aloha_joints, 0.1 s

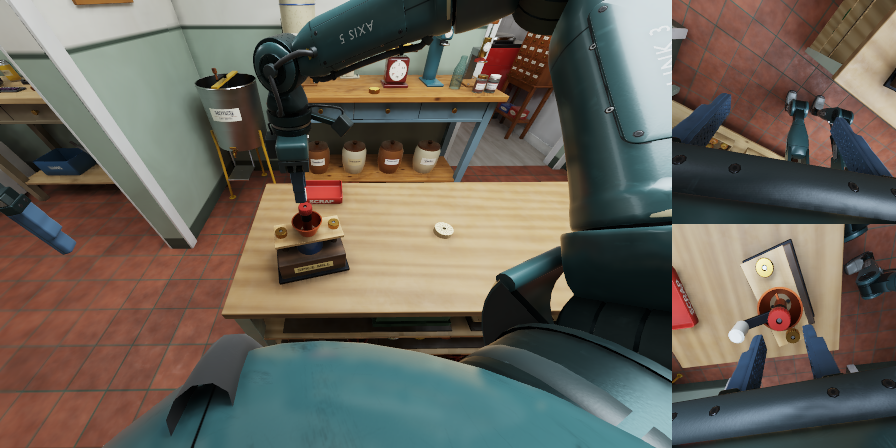R joints 130 21 -129 94 -52 70 160, 470 -107 257, 0 0 -100, -95 30 0, 41. L joints 121 60 -104 106 -72 98 -135, 421 292 300, 0 0 -100, 0 -100 0, 110. Torso joints 403. Base. Head -23 46. Camera 104 -31 532, 64 -27 -72, -39 -92 0
[2.106, 1.054, -1.820, 1.855, -1.260, 1.710, -2.351, 1.00, 2.266, 0.367, -2.251, 1.641, -0.913, 1.218, 2.797, 0.37, 0.403, 0.000, 0.000, 0.000, -0.398, 0.799]

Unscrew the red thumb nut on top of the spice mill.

[2.105, 1.053, -1.820, 1.854, -1.260, 1.710, -2.351, 1.00, 2.250, 0.365, -2.267, 1.649, -0.925, 1.190, 2.826, 0.37, 0.403, 0.000, 0.000, 0.000, -0.397, 0.798]
